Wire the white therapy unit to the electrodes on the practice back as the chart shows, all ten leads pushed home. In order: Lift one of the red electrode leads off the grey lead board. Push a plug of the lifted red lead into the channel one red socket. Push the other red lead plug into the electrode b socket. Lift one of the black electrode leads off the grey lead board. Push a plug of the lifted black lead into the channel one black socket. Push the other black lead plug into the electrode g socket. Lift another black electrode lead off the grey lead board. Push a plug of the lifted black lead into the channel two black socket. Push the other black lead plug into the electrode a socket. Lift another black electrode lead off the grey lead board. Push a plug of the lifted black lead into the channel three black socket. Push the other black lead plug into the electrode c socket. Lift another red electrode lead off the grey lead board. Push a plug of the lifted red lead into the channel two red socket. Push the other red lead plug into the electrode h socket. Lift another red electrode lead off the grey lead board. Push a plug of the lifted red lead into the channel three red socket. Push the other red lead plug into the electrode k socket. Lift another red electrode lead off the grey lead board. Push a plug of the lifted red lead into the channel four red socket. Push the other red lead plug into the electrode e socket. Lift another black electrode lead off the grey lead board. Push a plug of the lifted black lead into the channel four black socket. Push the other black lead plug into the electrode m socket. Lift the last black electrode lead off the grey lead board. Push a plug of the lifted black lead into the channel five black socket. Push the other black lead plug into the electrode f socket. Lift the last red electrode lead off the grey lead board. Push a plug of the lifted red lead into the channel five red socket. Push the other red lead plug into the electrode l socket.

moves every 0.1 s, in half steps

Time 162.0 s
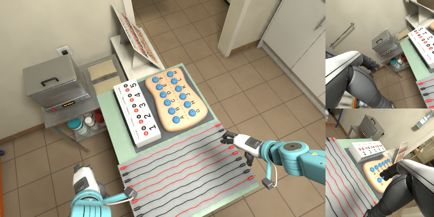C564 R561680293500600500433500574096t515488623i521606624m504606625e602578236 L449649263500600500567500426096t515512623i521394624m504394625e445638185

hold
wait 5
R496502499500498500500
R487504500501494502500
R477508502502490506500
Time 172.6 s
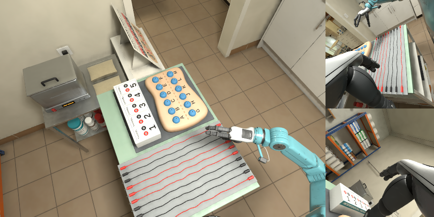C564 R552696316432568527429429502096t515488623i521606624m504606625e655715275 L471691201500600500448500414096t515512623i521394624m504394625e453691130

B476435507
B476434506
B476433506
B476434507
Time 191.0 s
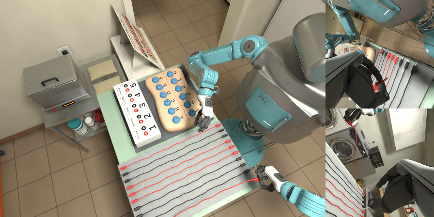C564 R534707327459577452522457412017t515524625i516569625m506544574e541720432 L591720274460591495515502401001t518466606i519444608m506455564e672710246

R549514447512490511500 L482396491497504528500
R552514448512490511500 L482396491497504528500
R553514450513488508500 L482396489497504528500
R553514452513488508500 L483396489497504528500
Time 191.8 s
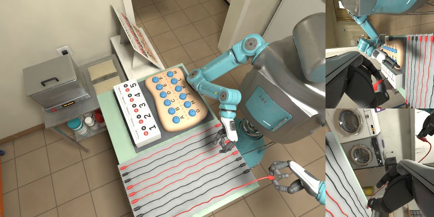C564 R555714306454580460541479411017t515524625i516569625m506544574e539721400 L583674270426567494509501400001t518466606i519444608m506455564e660697240

R551516451513488508500 L483398489497502528500
R550514449512488511500 L487404492496504525500
R548514449512488511500 L487412494496502518500
R546516450513490508500 L492422496498500511500
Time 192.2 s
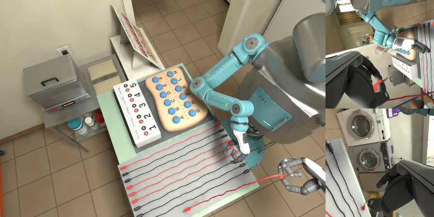C564 R565717295451580464549491413017t515524625i516569625m506544574e542718385 L579654268417555494507500400001t518466606i519444608m506455564e651688239

R542516451511490507500 L495430498
R537518453508490506500 L495444498501500502500
R525520457508492506500 L492456496
R514522461 L488466496
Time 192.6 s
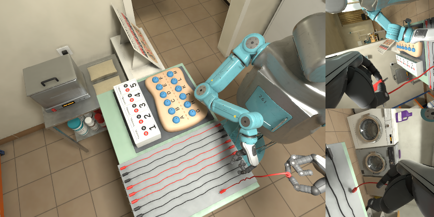C564 R572721285450580467555500416017t515524625i516569625m506544574e547715374 L578643268416554495507500400001t518466606i519444608m506455564e645679239

R506524462501498502500 L485470493
R500526464 L483472493t501491496i502510493m500500499
R496526465 L483474493
R495526468e505494490 L487474494
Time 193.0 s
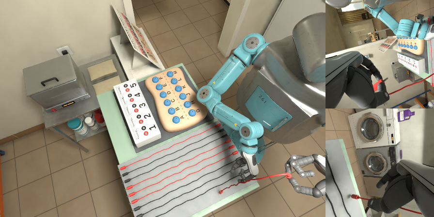C564 R572727278450580467555500416017t515524625i516569625m506544574e550715370 L574637266416554494507500400001t518466606i519444608m506455563e641673240

R495526468e494482489 L490472497
R495526468e492476488 L495468498
R495524468e493476486 L497470499
R495520472e495480487 L500476500
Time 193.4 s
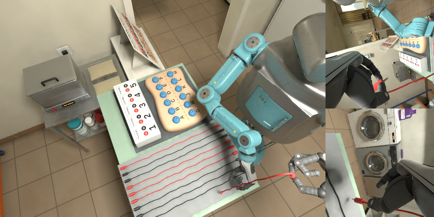C564 R571732271449580467555500416017t515524625i516569625m506544574e549711368 L573631266416554494507500400001t518466606i520444608m506455563e638667242

R495518479e499484490 L500486500
R497512484e497486492 L500492500
R499508490e498488494
hold
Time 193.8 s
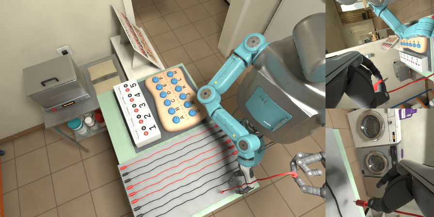C564 R570734268450580467555500416017t515524625i516569625m506544574e548708366 L573629266416554494507500400001t518466606i520444608m506455563e638666242

hold
hold
hold
R485502499e487488505
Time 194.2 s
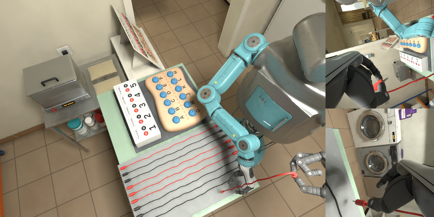C564 R570735268450580467555500417017t515524625i516569625m506544574e548707366 L573629266416554494507500400001t518466606i520444608m506455563e638666242

R470506498497502499500e478480510
R466516495e484488510
R474526492
R480536492
